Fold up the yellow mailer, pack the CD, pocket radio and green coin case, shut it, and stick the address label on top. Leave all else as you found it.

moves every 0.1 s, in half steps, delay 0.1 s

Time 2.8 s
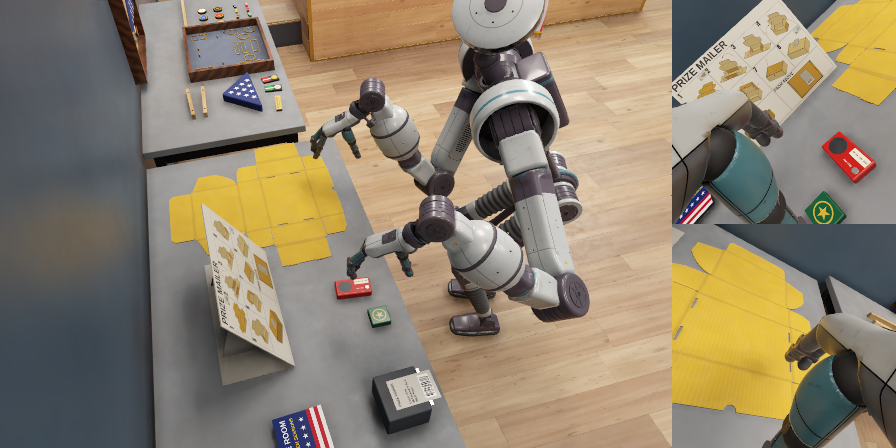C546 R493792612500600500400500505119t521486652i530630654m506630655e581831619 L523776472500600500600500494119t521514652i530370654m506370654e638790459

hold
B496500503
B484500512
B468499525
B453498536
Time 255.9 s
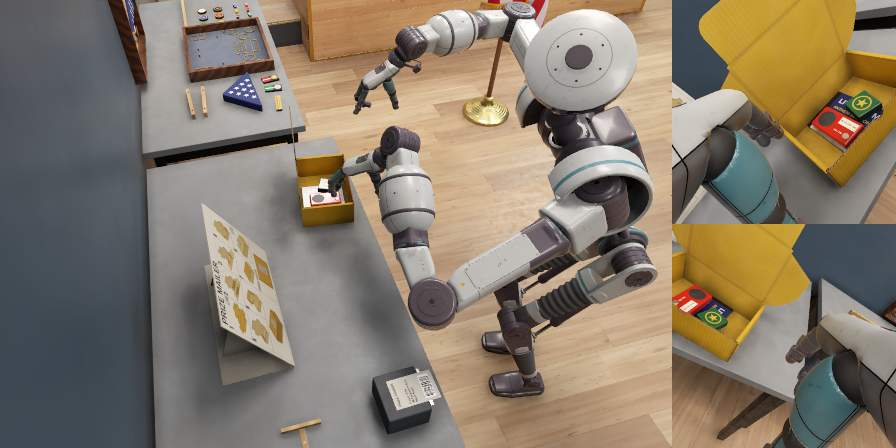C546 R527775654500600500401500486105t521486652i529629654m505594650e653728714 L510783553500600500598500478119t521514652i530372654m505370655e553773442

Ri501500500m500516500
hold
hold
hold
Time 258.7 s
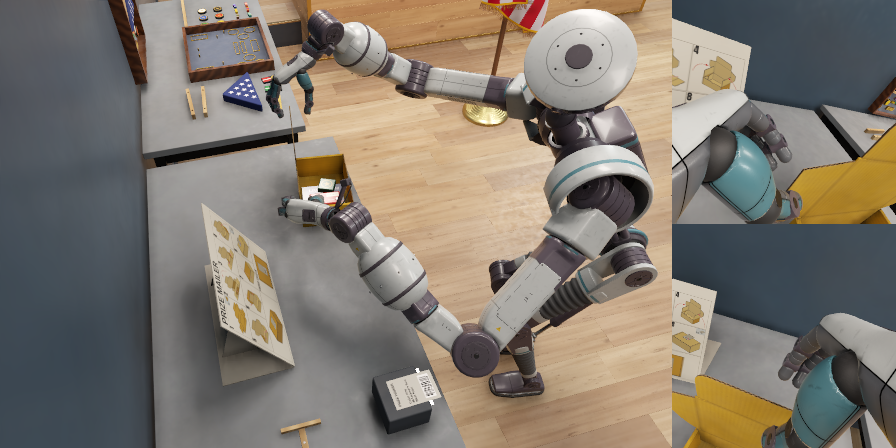C546 R461735593504597475401501487059t521517653i530596655m506597654e561752662 L468774535489553584599500513037t522471653i530414654m505413655e580802429

Rt500504500i500495500m500495500
Rt500504500i500495500m500495500
Rt500504500i500495500m500495500
Rt500504500i500494500m500495500
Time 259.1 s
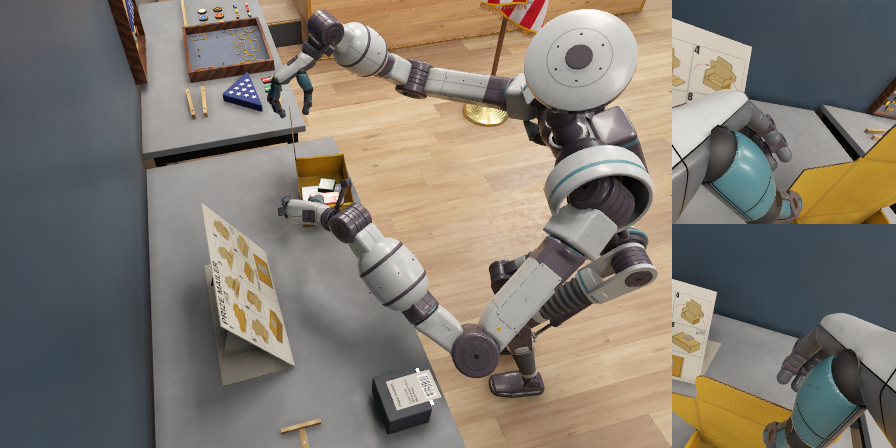C546 R461735593504597475401500487047t521522653i530589655m506590654e561752662 L468774534489553584599500513037t522471653i530413654m505413655e580802429

Rt500505500i500494500m500495500
Rt500505500i500494500m500495500
Rt500505500i500494500m500495500
Rt500505500i500494500m500495500
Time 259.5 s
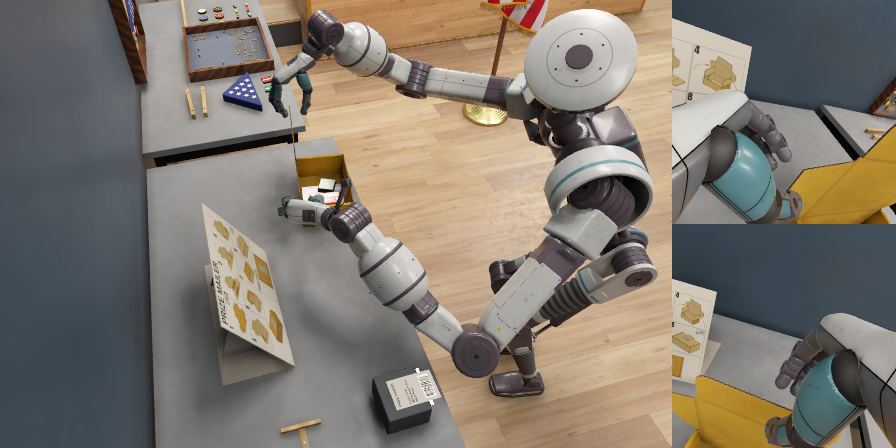C546 R461735593504597475401500487035t521528653i530582655m506584654e561752662 L468774534489553584599500513037t522471653i530413654m505413655e580802429

Rt500505500i500494500m500495500
Rt500505500i500494500m500495500
Rt500505500i500494500m500495500
Rt500505500i500494500m500495500
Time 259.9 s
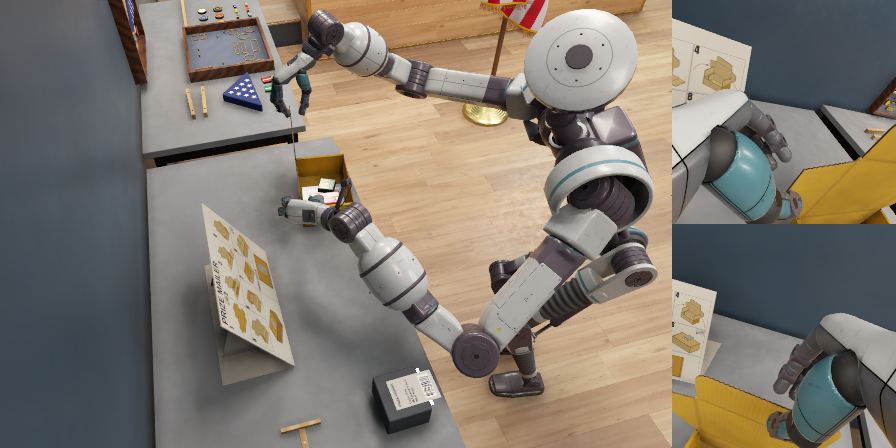C546 R461735593504597475401500487022t522533654i530574655m506577654e561752662 L468774534489553584599500513037t522471653i530413654m505413655e580802429

Rt500506500i500494500m500495500
Rt500506500i500494500m500495500
Rt500506500i500495500m500495500
Rt500506500m500495500
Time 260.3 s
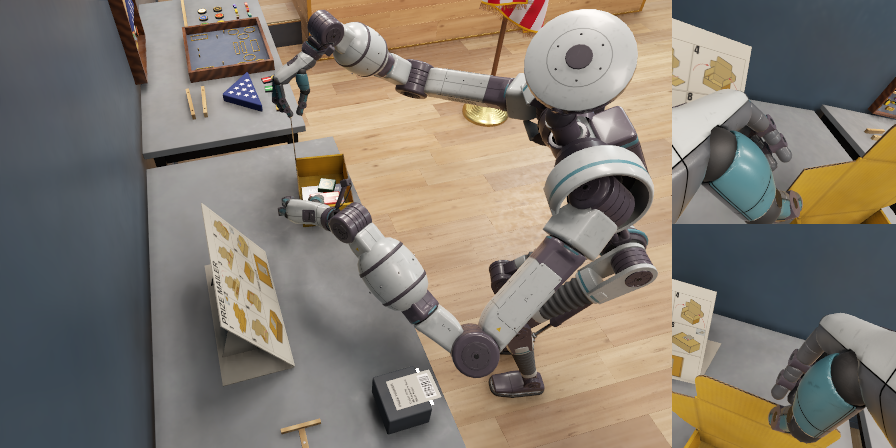C546 R461735593504597475401500487008t522540654i530567655m506571654e561752662 L468774534489553584599500513037t522471653i530413654m505413655e580802429

Rt499506500i500498499m500495500
Rt499506500m500496500
Rt500506500
Rt500503499i500499500
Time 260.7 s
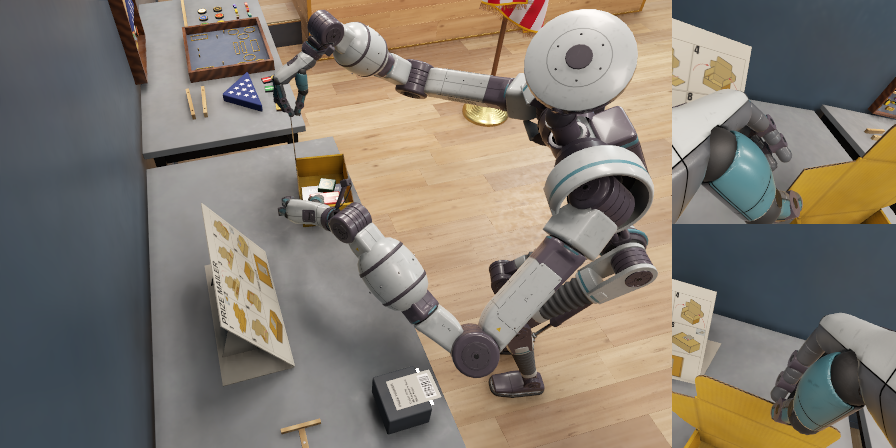C546 R461735593504597475401500487000t521547654i530564654m506565655e561752662 L468774534489553584599500513037t522471653i530413654m505413655e580802429

Rt501509497i500494498m500497499
Rt502516494i500489496m500494498
Rm500495498
R498500502t501507498i499495498m500499499
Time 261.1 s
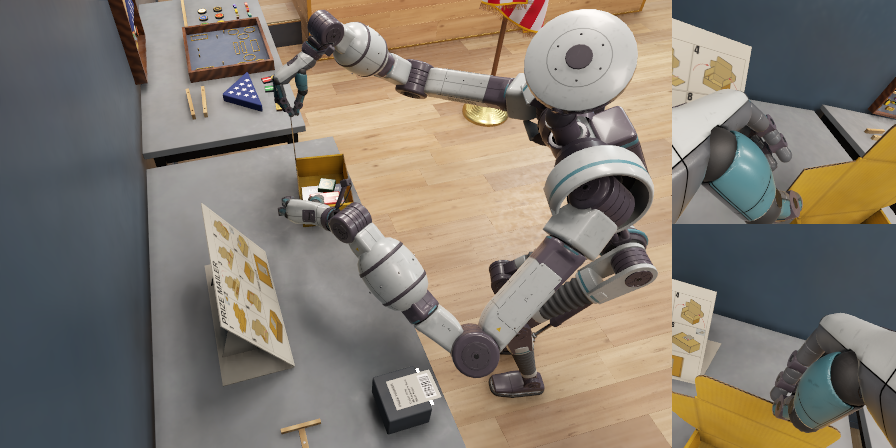C546 R461735593504597475401500487000t521551653i530564654m506562654e561752662 L468774534489553584599500513037t522471653i530413654m505413655e580802429

Rt500501499i499499499m500502500
Rt500501499
Rt500501499
Ri500498500
hold
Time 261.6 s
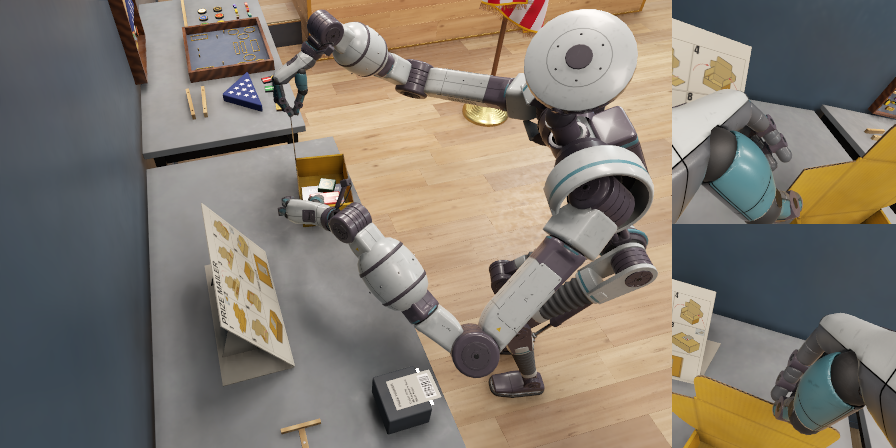C546 R461735593504597475401500487000t521550652i530565654m506563654e561752662 L468774534489553584599500513037t522471653i530413654m505413655e580802429

R498510498
R495520495500500498500i500498499
R495528495
R498526498
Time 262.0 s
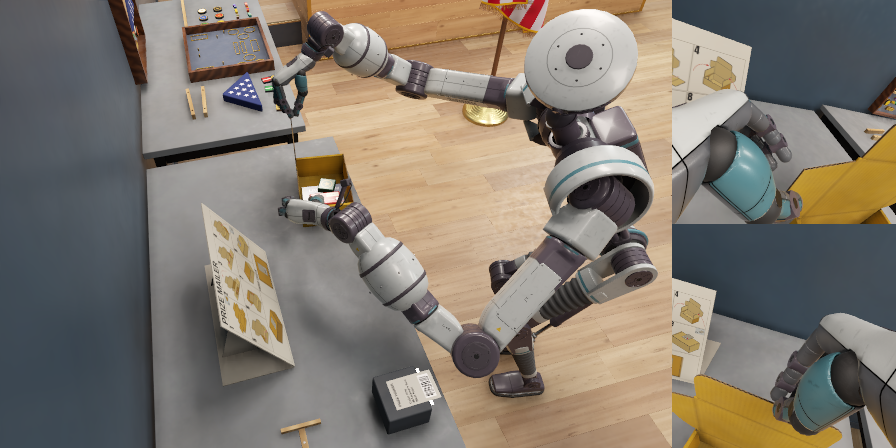C546 R461736593504597475401501487000t521549652i530564655m506563654e561753661 L469774534489553584599500513037t522471653i530413654m505413655e580802429

R504522501
R508516503
R510518503
R510522501498500498500e512510514
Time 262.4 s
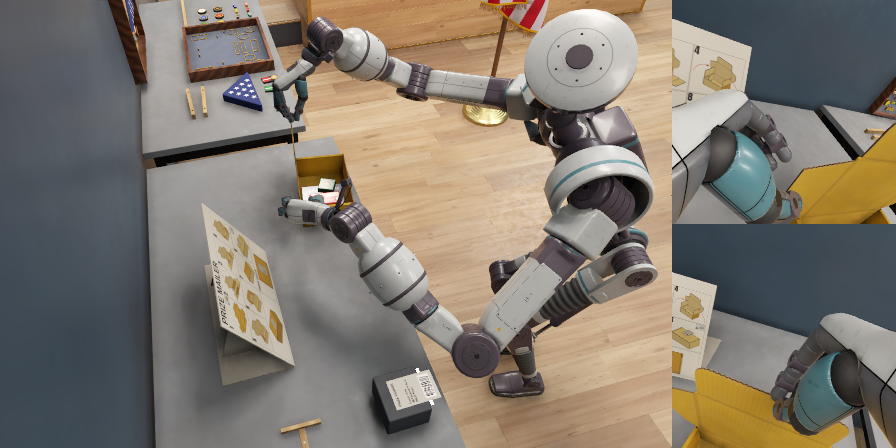C546 R461740593504597475401501487000t521549652i530564654m506561652e562755662 L469774534489553584599500513037t522471653i530413654m505413655e580802429

R516528502
R526532505
R537538507
R547544508i500498499
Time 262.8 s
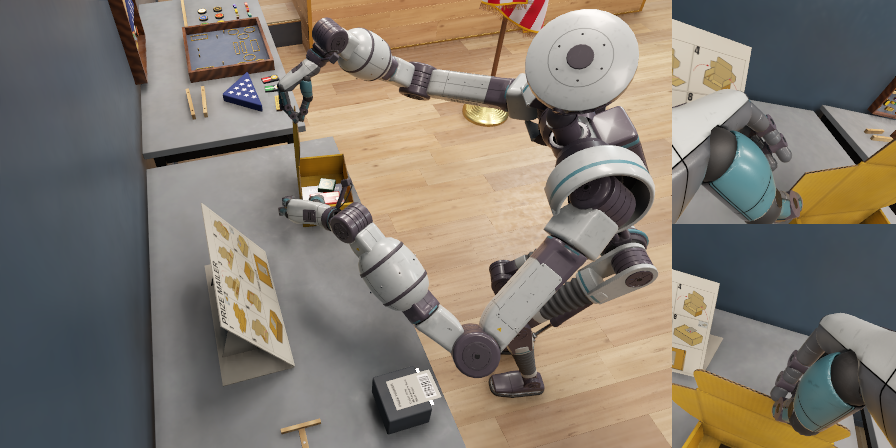C546 R465741593504597475401500487000t521548653i530564654m507557649e564756665 L469774534489553584599500513037t522471653i530413654m505413655e580802429

R543552508
R531560506t500504499m499508506
R520558505
R516554502i500495499
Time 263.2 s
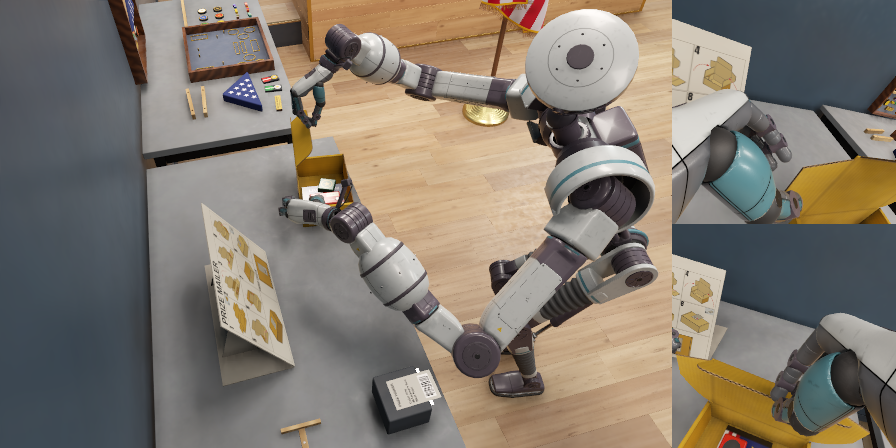C546 R474748594504597475401501487000t521548653i530564654m506557650e571762671 L469774534489553584599500513037t522471653i530413654m505413655e580802429

R514552502500500498500i499497499
R510552501
R500548500
R492542499
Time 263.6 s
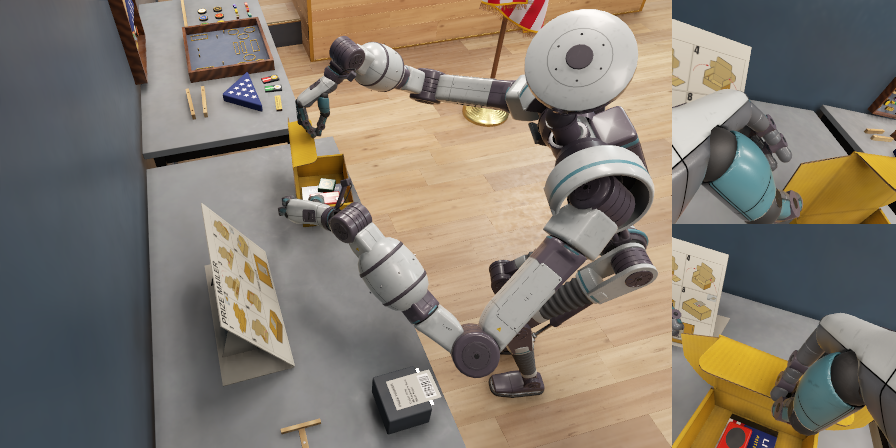C546 R477757595505597475401501487000t521549653i530564654m506559651e575767673 L469774534489553584599500513037t522471653i530413654m505413655e580802429

R488534498
R488532498
R496510499
R508482501m500503502e499486506
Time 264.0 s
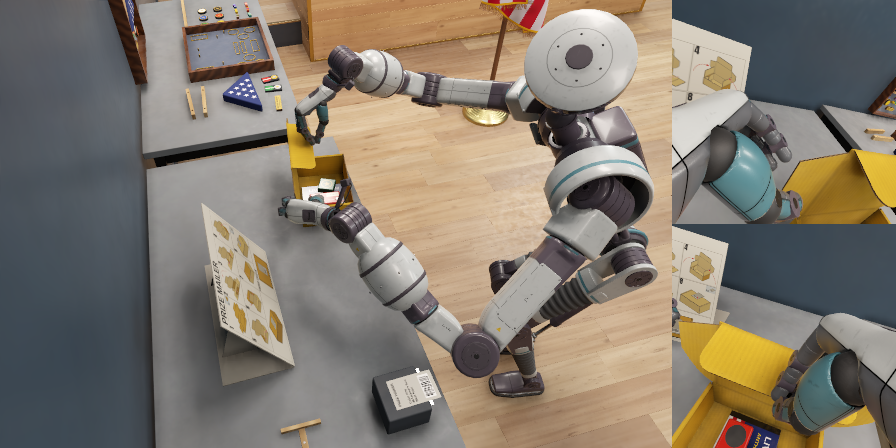C546 R475764595505597475401502487000t521549653i529564654m506560652e577770673 L469774534489553584599500513037t522471653i530413654m505413655e580802429

R510454501
R506444501
R498440500
R494440499
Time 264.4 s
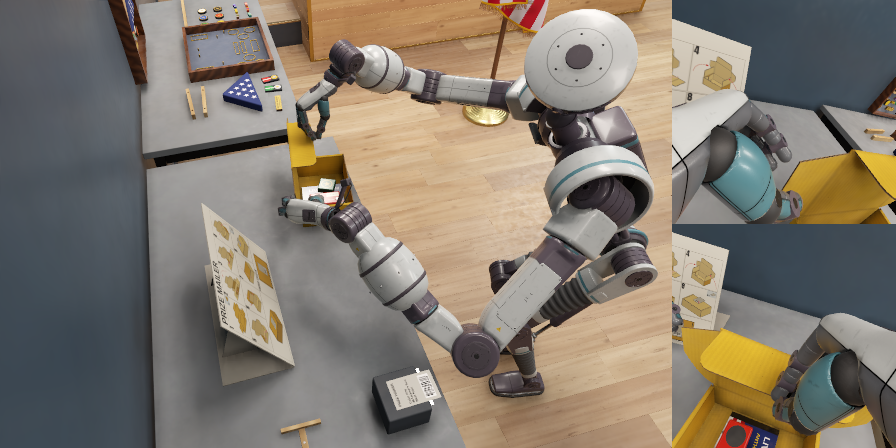C546 R477757595505597475401502487000t521549653i529564654m506561653e575767674 L469774534489553584599500513037t522471653i530413654m505413655e580802429

R496456499
hold
hold
hold
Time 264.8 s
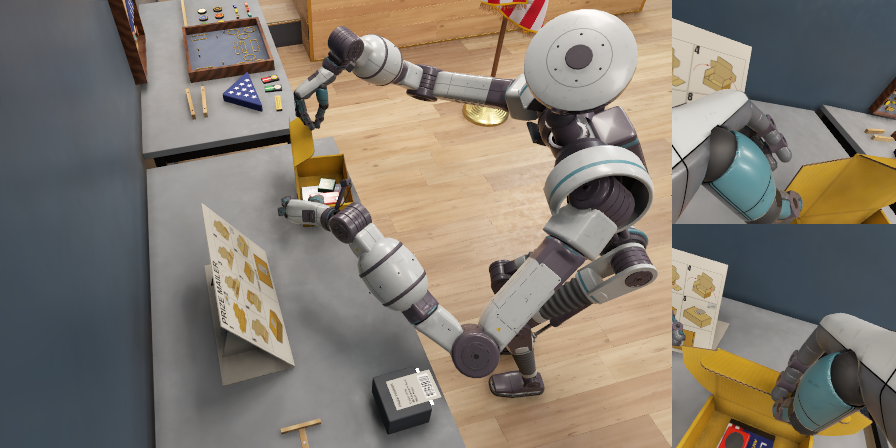C546 R476748595505597475401502487000t521549653i529564654m506562654e572762672 L468774534489553584599500513037t522471653i530413654m505413655e580802429

hold
hold
R489494549490500499500
R478488602478500499500t501499500i501501500m500505501
R473482640472500498500t501490500i501511501m500515502
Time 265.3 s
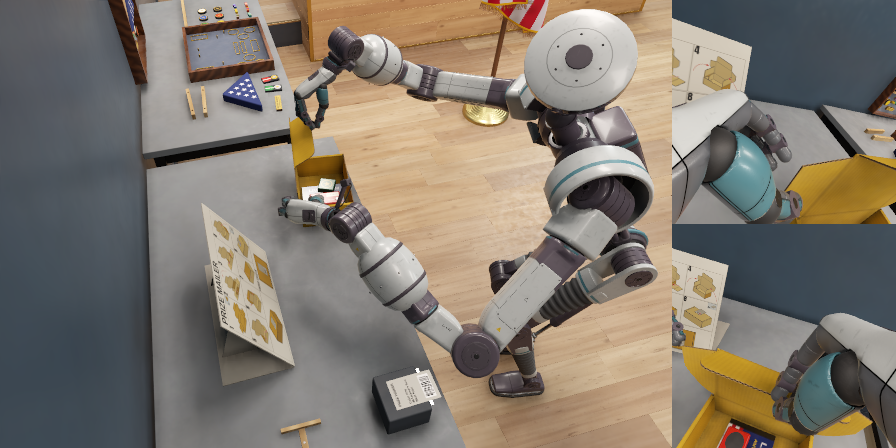C546 R476748597505596473401502487000t521549653i529564654m506562654e573762673 L468774534489553584599500513037t522471653i530413654m505413655e580802429

R475484640470500498500t501483501i500520501m500519501
R472488633470500498500t500482500i500515500e536500533
R469500627468502498500t500488500i500512499m500512499
R460530616464502495500i500506500
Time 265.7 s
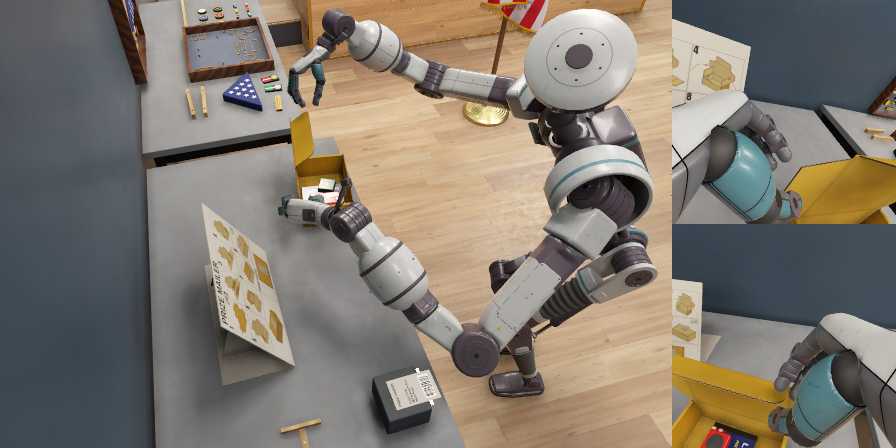C546 R471745623507589454401501486026t522534653i530581655m506580655e581764681 L469774535489553584599500513037t522471653i530413654m505413655e580802429

R450566602460502495500t500499500m500504500
R442594589457500492500
R441602579457502492500
R448600560459502492500
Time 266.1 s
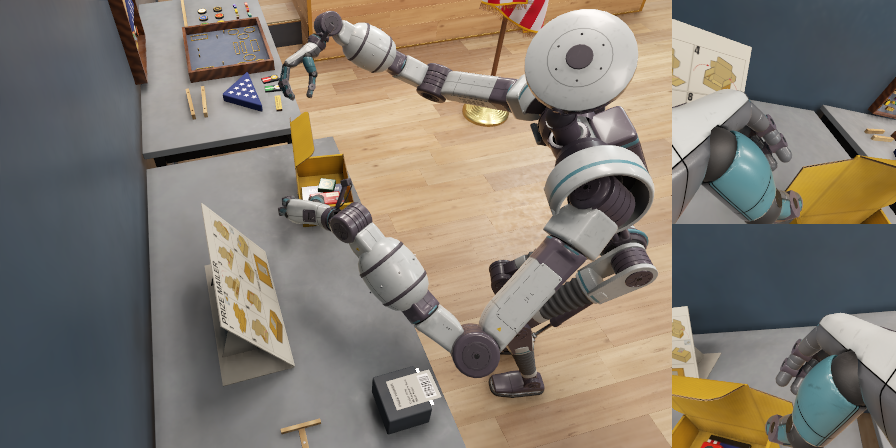C546 R462754643510573432401501487037t522529653i530587655m506587654e582769680 L469774534489553584599500513037t522471653i530413654m505413655e580802429

R457594537465502493500
R477572493478500497500
R495546459490500499500
R506520458
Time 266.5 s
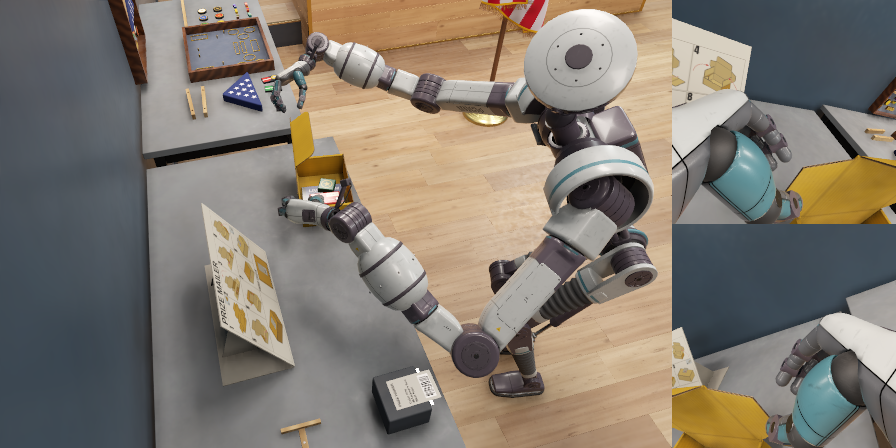C546 R453771651512553416401502487037t521529653i530587655m506587654e577774672 L468774535489553584599500513037t522471653i530413654m505413655e580802429

hold
hold
hold
hold
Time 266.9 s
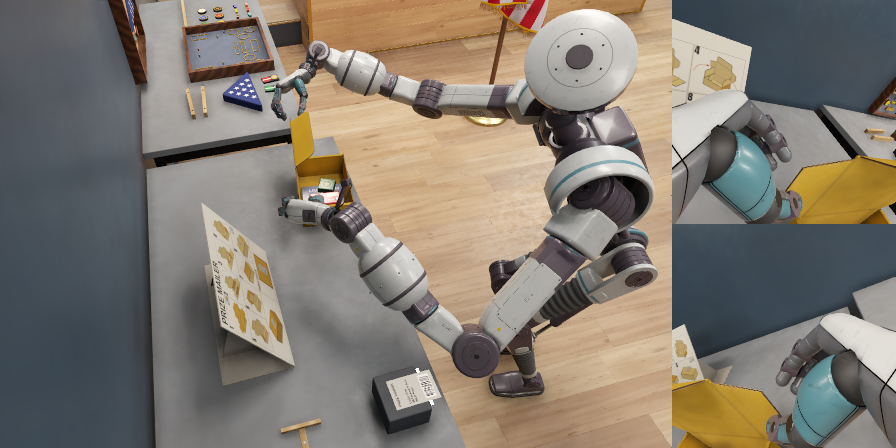C546 R454774645512553416401502487037t521529653i530587655m506587654e579778671 L469774534489553584599500513037t522471653i530413654m505413655e580802429

hold
R500506484501502496500t500501501i500497500m500498500 L494506513501500496500t500498500i500501500m500502500
R500512470501504494500t500505501i500494500m500495500 L491512525501498490500t500495500i500504500m500505500
R501516460t500505500i500494500m500495500 L489516535t500495500m500505500
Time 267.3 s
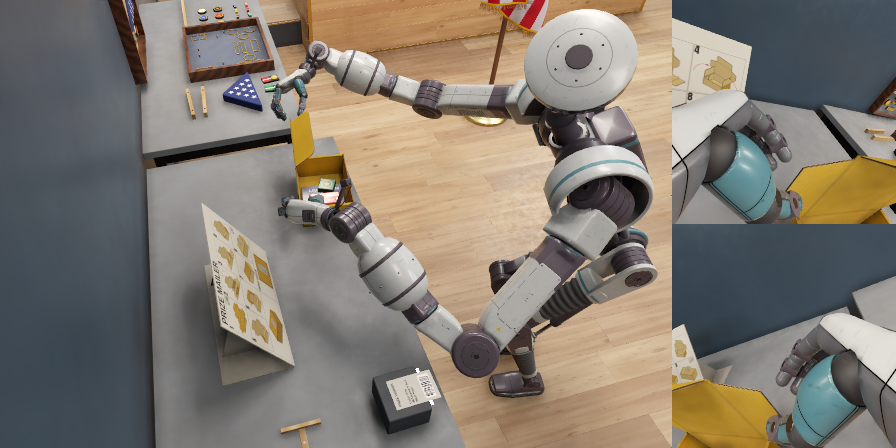C546 R454774645512553416401502487036t521530653i530586655m506586654e579779671 L468774535489553584599499513037t522471653i530413654m505414655e579802429

R503516462t500506500i500494500m500495500 L493516537t500495500i500504500m500505500
R505516462t500505500i500494500m500495500 L495516538t500496500i500504500m500505500
R507514465t500505500i500494500m500495500e510514501 L497512534t500496500i500504500m500505500
R505508476t500505500i500493500m500495500e506508503 L497508522500500500500t499496500i500504500m500506500
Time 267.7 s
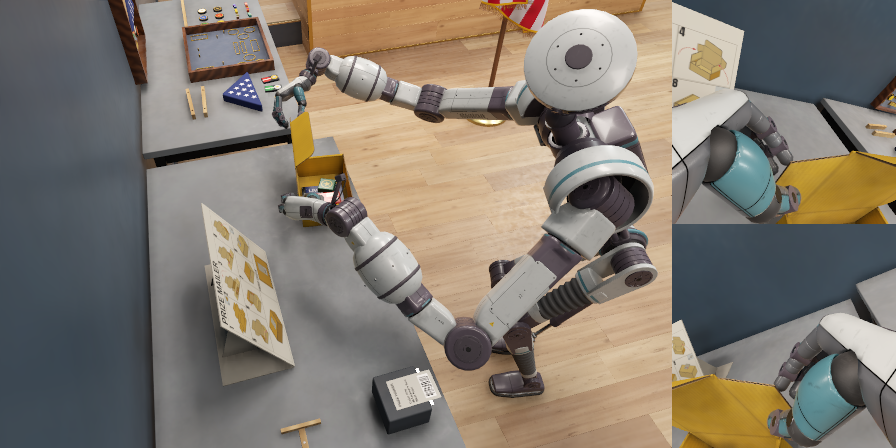C546 R454777637512553416401504488022t522536654i530578655m506580655e581783670 L467778542491553584599495513024t522464653i530419654m506421655e576804435

Rt500505500i500493500m500495500 Lt499495500i500504500m500506500
R500502500500500500500t500505500i500493500m500495500 Lt500495500i500504500m500506500
Rt500505500i500493500m500495500 Lt500495500i500504500m500506500
R500500500t500505500i500494499m500495500 Lt500495500i500505500m500506500
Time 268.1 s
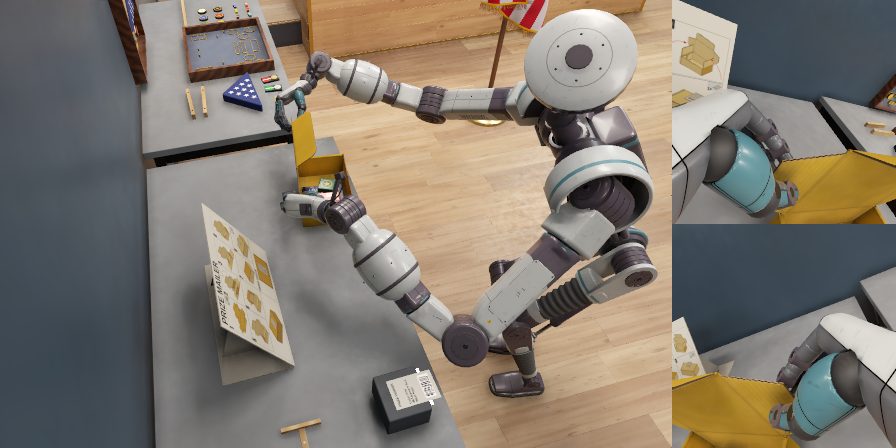C546 R455778634512553416401504488009t522542654i530570655m506573655e582784670 L466779545491553584599495513013t521459653i530424654m506428655e576804437

Rt499506500i500498499m500495500 Lt500495500i500505500m500506500
Rt499503500i500500499m500495500 Lt500495500i500505500
Rt500505498i500494498m500499499 Lt500500499i500505500m500501499
Rt502514495i499487496m500497497 Li500505500
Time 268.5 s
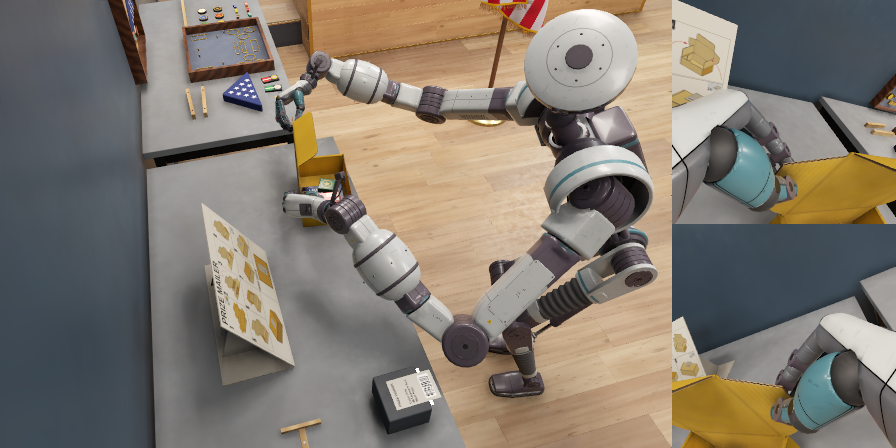C546 R455778634512553416401504488001t521547654i530567655m506568655e582784670 L466778545491553584599496513003t521455654i530430655m505433656e576804437

R502502500500504500500t503523491i499482493m500494496 L502500500500498500500t500496499i500501500m501503499
R514500500502520500500t503524490i499482492m500493496 L516500504498482500500t501487497i500504498m501506498
R530500500502536498500t503525490 L529500508498462500500t502478493i499509495m501508496
R542498500502546500500i497483493m501493497 L540498516498450500500t503473490i499513494m500511495
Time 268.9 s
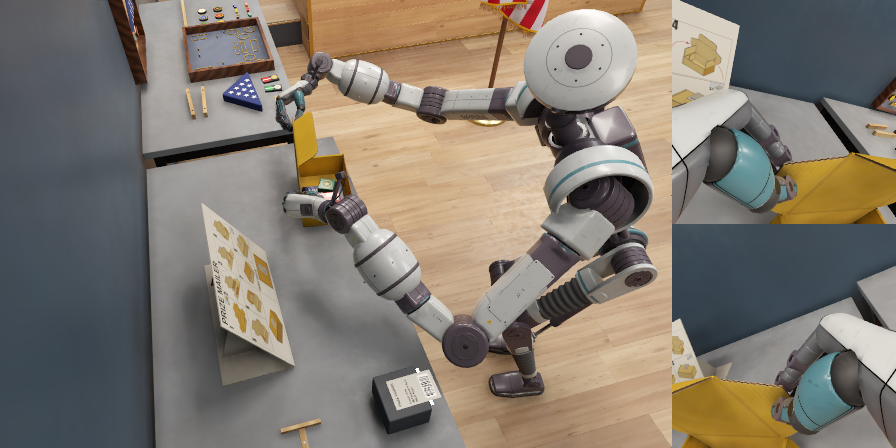C546 R455779634508553416400505493000t522548653i531564655m506567654e585786672 L467779545488553584598495517000t522454653i530434654m506433655e576805438

R543496494502548500500 L540496519498448500500
R540496487502550500500 L533496523498448500500t503476490m501512494e502540573
R537498479502550500500 L529498526498448500500t504476491e493532582
R536500473502548502500 L528498532498448500500t504477491e487528593
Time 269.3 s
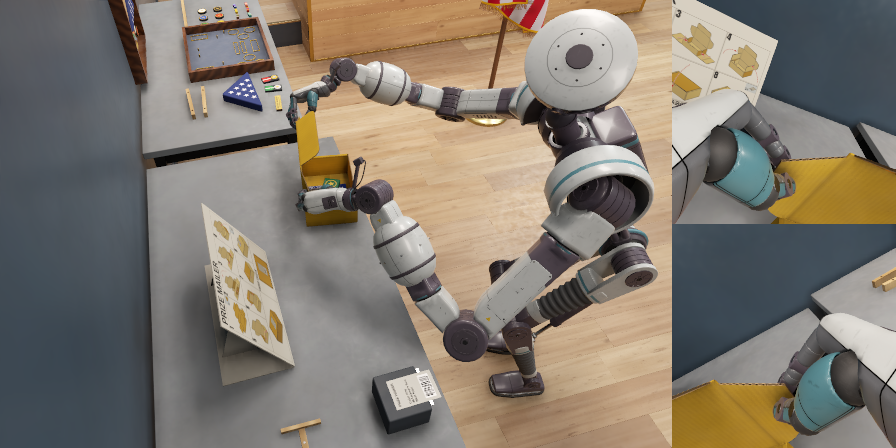C546 R462778634481555419404505526000t519548653i528565655m506568654e604792683 L473778547461555574587496549000t520451653i529434653m505433656e580815448

R535502468502548502500t506523491i501481492 L527498538498450500500e482522605
R533502466500548500500 L523498541498450500500e477514610
R527502465500544500500 L517498539498452500500e476504606
R516504474502530500500 L510498528498468500500e482498572
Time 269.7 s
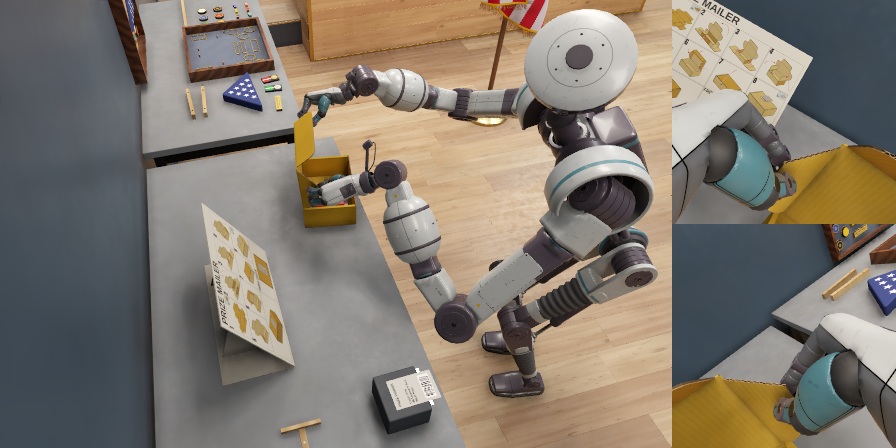C546 R468777631454556431418503557000t519548653i525565655m506566654e615796685 L478778552438555556565497576000t522451653i529433654m506435654e577820466

Li500515494m501509496
L499500504
R497504494500498498500 L500500502500500498500
hold
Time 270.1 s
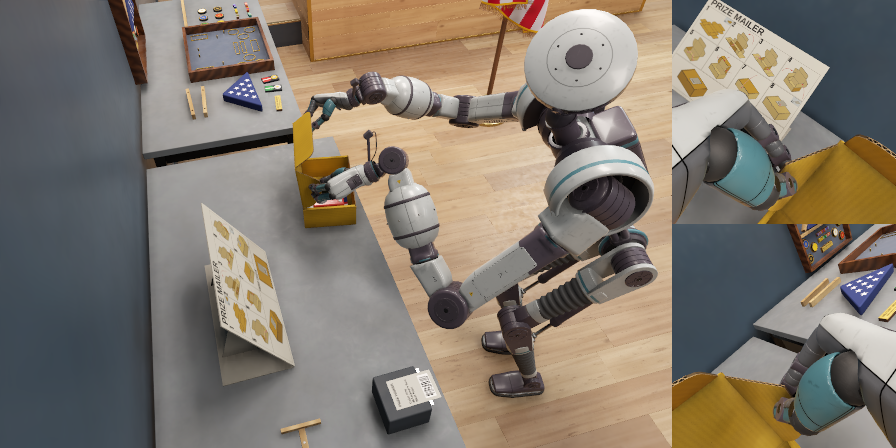C546 R469777628445556438427502568000t519548653i525565655m506566653e615800682 L479778554431556546554498584000t522452653i529433654m506435654e575819475

L497500504500500500500
Ri504480492m500495498
hold
R508502485500502498500t502512496i500489496m500498499 L501498508501504496500t500488496i500508497m500504498
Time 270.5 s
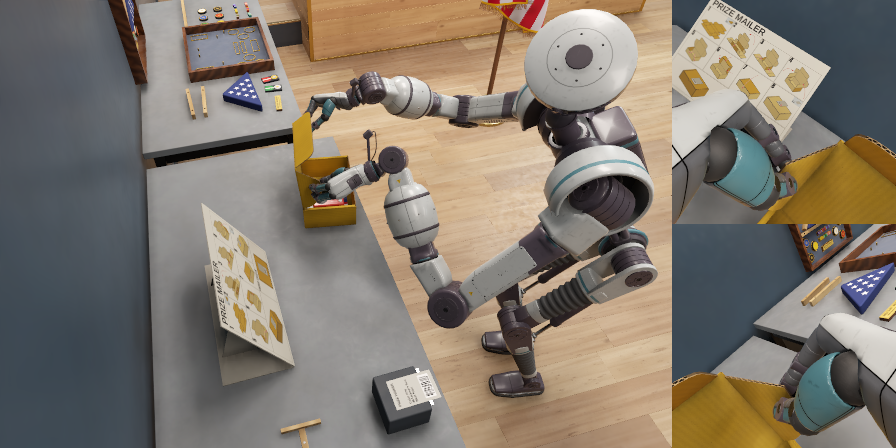C546 R469777628445556438426503568000t520548653i528566655m506566653e615800682 L479778554430556545553497585000t523452653i529433654m507436654e575819475

R525496465501506492500t495500499i491500499m500501500 L506496517501508492500t499500500i500501500m500499500
R533494452501506492500i491501499 L511494526501510492500t500500499i500499500
R529496451t498500499m500501500 L512494532t500500499m500499500
R520500458i499499499m500502500 L509496538i500501499m500499499e491494525
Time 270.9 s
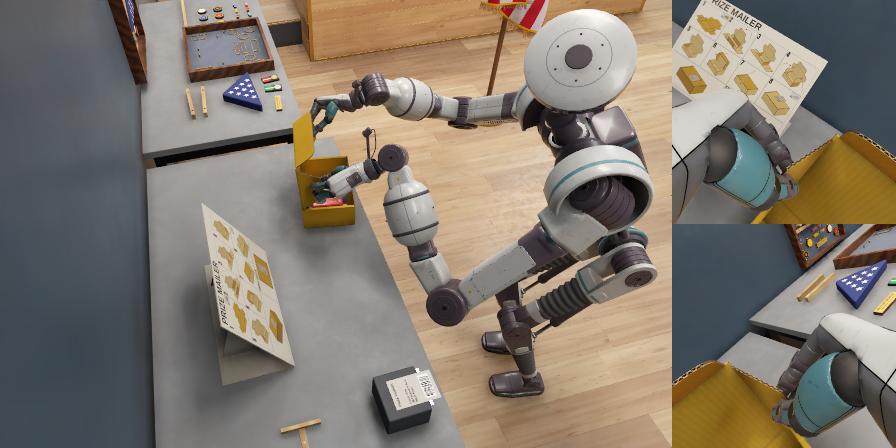C546 R473777623445558440429505570002t520545653i526569656m506566653e614801681 L480778556434558548555495583002t522455654i529430655m507434655e575819477

R513502461500498498500t500501500m500502500 L506498543t500499500i500501499m500499500e490492529
R509502461t499499499i500499498m500505499 L502498543t499501499i500499498m500496499e490492529
R506502458t500496499i501507499m500509500 L498498542t498504499i501497498m500491500e490494531
R503502464t500493499i504507498m500511501 L495498534t498508499i501496498m500486500e491494525
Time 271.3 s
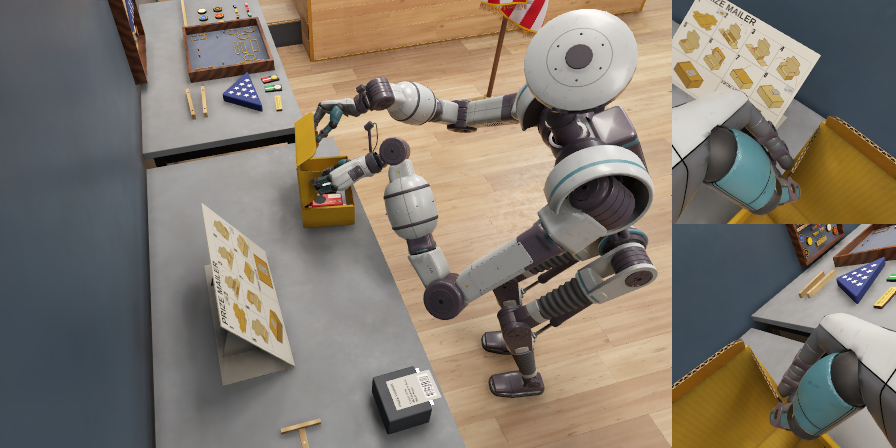C546 R476777617445558441430505571012t521540654i523576656m506570653e612803678 L481777563435559548556495583012t523459654i528421656m506431655e573818482

Rt501490499i505508497m500509501 L497498520t498510499i502494498m500488500e496496514
Rt501494500i507505497m500506501 Lt499506500i501493499e499498504
Rt501498500 Lt500502500
Ri504500499 Lm499499500
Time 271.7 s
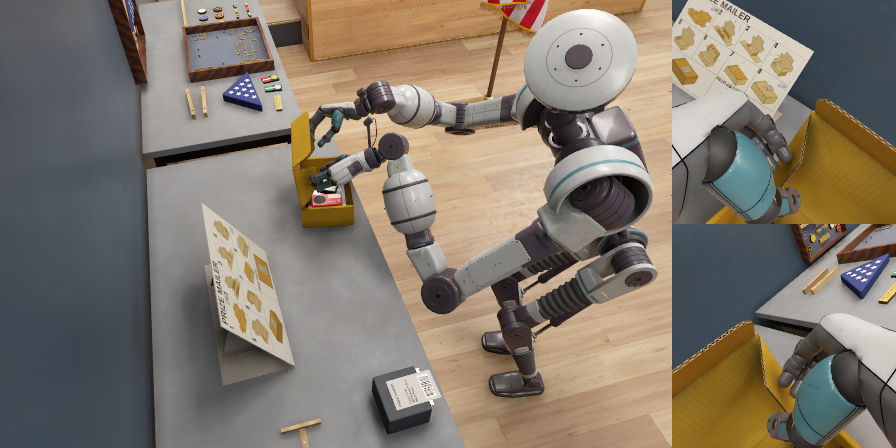C546 R476777612445559440429506570033t521531653i529587653m506582654e611804677 L481777568435559548556495583033t521468653i530412654m506417654e572817486

Ri502497500m500501500
R500500502t500497501i501501501m500505500 L498500498t500504500i501498500m500496500
R500498518500500498500t500493501i502505501m500508500 L500498484500502498500t500507500i500494501m500493500
R497496536501502496500t500490500i500510501m500510500 L500498468501502496500t500510500i500490501m500490500
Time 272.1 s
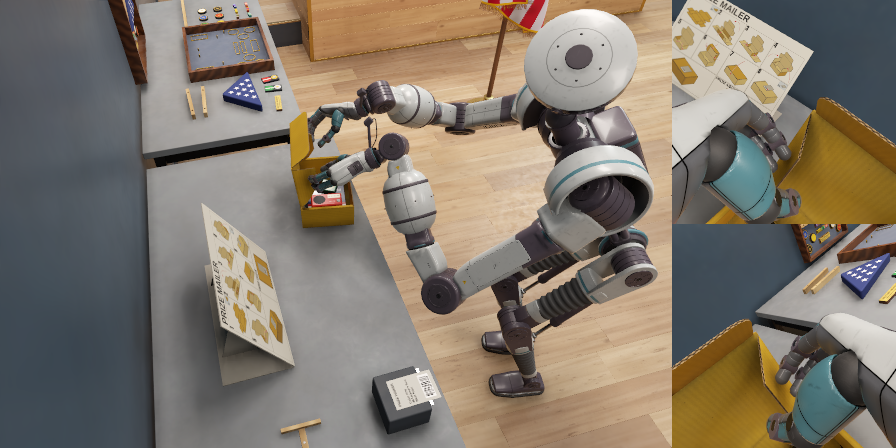C546 R476777612445559440429506570035t521531653i533588653m506585655e611804677 L481777568435558548557495582036t521469653i530410653m506415654e572817486

R487498549t500489500i500513501m500511500 L494498453501502496500t500511500i500488500m500489500e503500466
R483500552500500498500t500489500i499515500m500511500 L491502448t500511500i500486500m500489500e506500456
R499502552500492500500t500492500i498509500 L507502446500508498500t500508500i500491500m500492500e515508446
R521502553498484500500i497501500 L531502452502516500500i499500500e529516437
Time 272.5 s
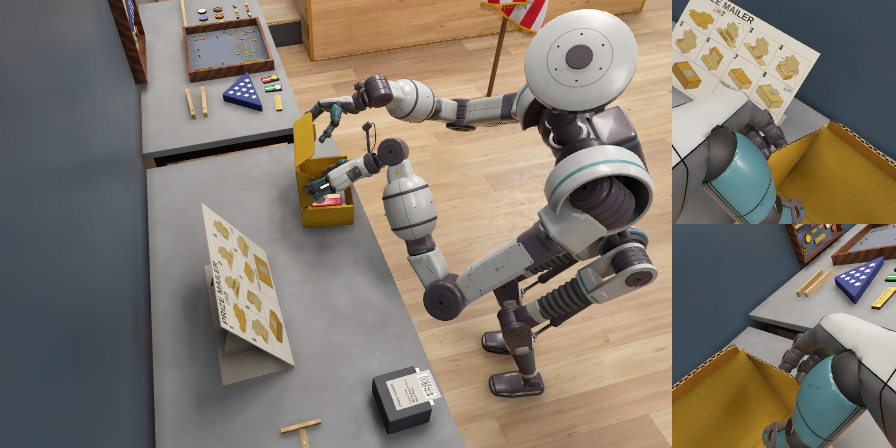C546 R474776620446560440430507571062t521518654i533603654m506599655e612801680 L480777560437560549557493582062t521481653i530396654m506402654e573818480

R525502558498474500500i498497501 L534500446502526500500i499505500e537518418
R510498562496468499500i499496501 L520500442504534501500i500505500e537510404
R489500565496462499500 L499502435504538499500e536500394
R476502561494460499500i500499500 L486506436504540499500e536492396
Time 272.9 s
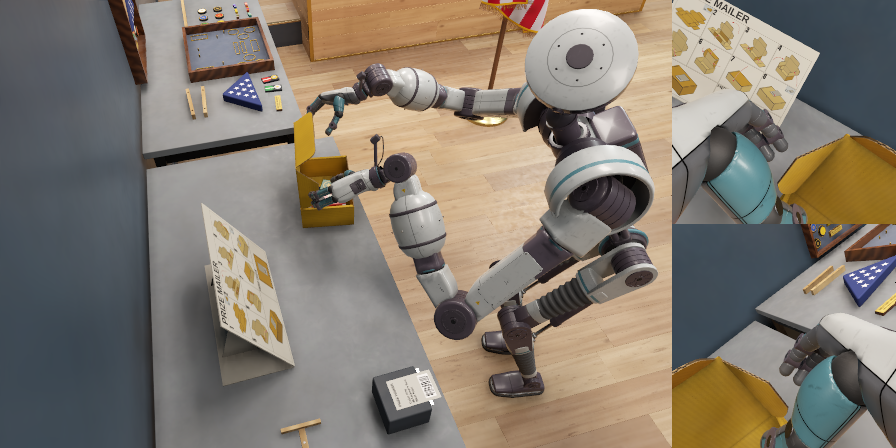C546 R478777631457559432419508559068t521514653i530603655m506602655e621794689 L486777550445559560570492571069t521486653i530397654m506398654e579820464

R468500558494460499500 L478502440504540501500e532484399
R465502548494462499500 L474504450506540501500
R457504522496462501500 L461502473506540501500
R446506493496462501500 L446504495506540501500
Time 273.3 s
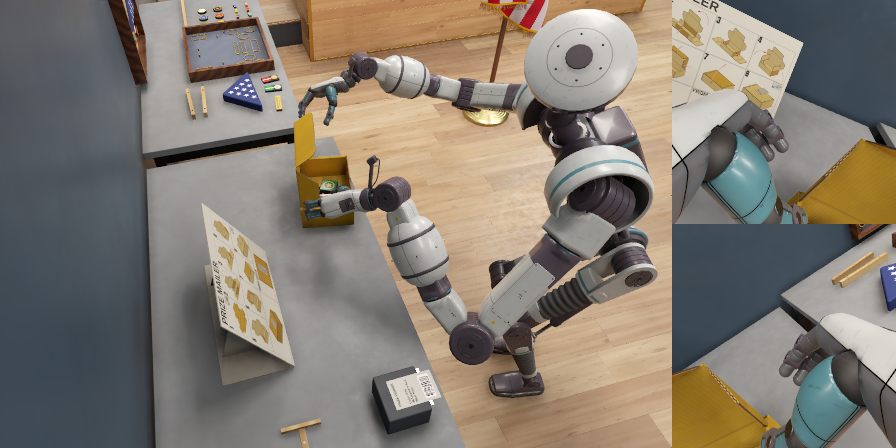C546 R474777642477557421407511534068t521514653i530602655m506602655e617788691 L483777539464557574586490550068t521486653i530397654m506398654e585818445

R439508474496462499500 L434506513504540501500
R436506467496464499500 L429508519504538501500
R436504465496464499500 L428506523506536501500
R442504464498466500500 L435504521506534501500
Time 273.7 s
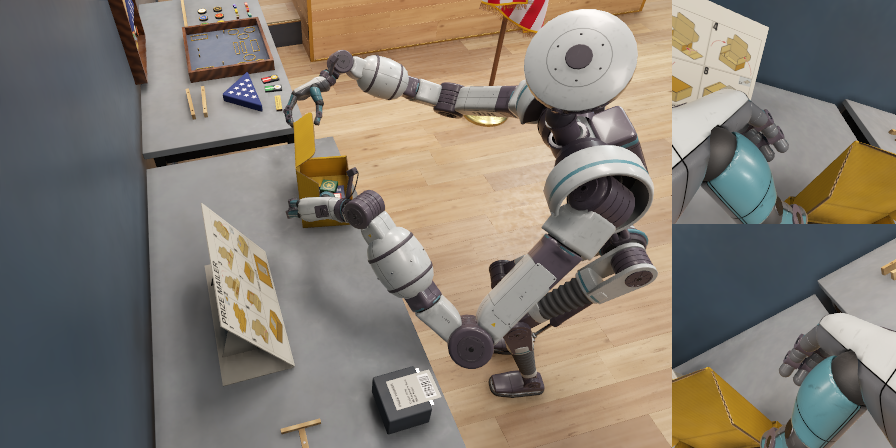C546 R463778639499554416401511508068t521514653i530602655m506602655e598787681 L472778541485555582596489524068t521486653i530397654m506398654e580811441

R461502477498478500500 L456502514504522501500
hold
hold
R506496503502502502500
